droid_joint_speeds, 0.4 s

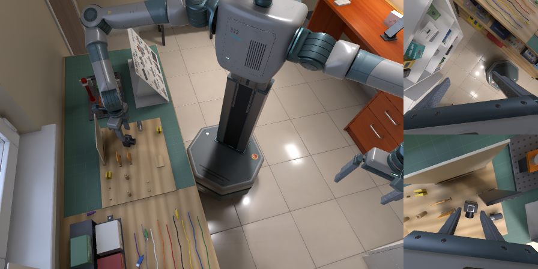R joints 72 64 -103 109 -108 66 121, 491 -402 865, -1 0 -100, -95 -32 1, 57. L joints 145 84 -129 113 101 -103 29, 433 533 1218, 0 0 -100, 0 -100 0, 128. Torso joints 835. Base. Camera 930 214 1928, -49 -23 -84, -48 87 5

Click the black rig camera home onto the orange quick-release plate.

[-0.03, -0.01, 0.00, -0.03, -0.01, -0.03, -0.01, 0.55, 0.00, 0.00, 0.00, 0.00, 0.00, 0.00, 0.00, 0.00, 0.000, 0.000, 0.000, 0.000]
